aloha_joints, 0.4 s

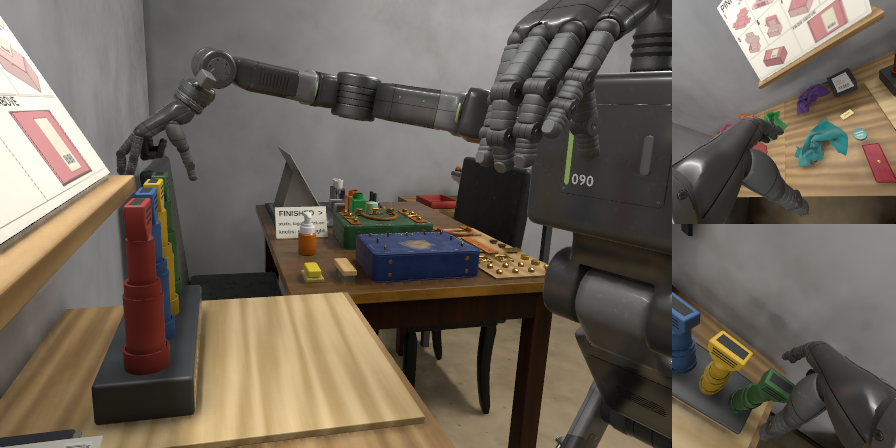R joints 107 63 -99 61 84 -63 16, 578 -558 303, 0 0 -100, 96 -29 0, 96, tips 15 -12 123, 24 102 126, 7 106 125, -10 40 66, -22 39 59. L joints 99 41 -63 109 71 -103 61, 468 160 406, 0 0 -100, -100 0 0, 96, tips 15 12 123, 21 -106 124, 4 -106 125, -13 -107 122, -28 -104 102. Torso joints 332. Base. Camera 821 406 434, -54 -81 -22, -84 55 2
[1.725, 0.721, -1.106, 1.909, 1.246, -1.791, 1.062, 1.00, 0.015, 0.012, 0.123, 0.021, -0.106, 0.124, 0.004, -0.106, 0.125, -0.013, -0.107, 0.122, -0.028, -0.104, 0.102, 1.862, 1.103, -1.719, 1.059, 1.468, -1.091, 0.272, 1.00, 0.015, -0.012, 0.123, 0.024, 0.102, 0.126, 0.007, 0.106, 0.125, -0.010, 0.040, 0.066, -0.022, 0.039, 0.059, 0.332, 0.000, 0.000, 0.000]

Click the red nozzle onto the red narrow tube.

[1.725, 0.722, -1.106, 1.911, 1.247, -1.792, 1.064, 1.00, 0.015, 0.012, 0.123, 0.021, -0.106, 0.124, 0.004, -0.106, 0.125, -0.013, -0.107, 0.122, -0.028, -0.104, 0.102, 1.955, 1.176, -1.690, 1.202, 1.424, -1.213, 0.326, 1.00, 0.015, -0.012, 0.123, 0.024, 0.106, 0.124, 0.007, 0.106, 0.125, -0.010, 0.040, 0.066, -0.021, 0.039, 0.059, 0.332, 0.000, 0.000, 0.000]
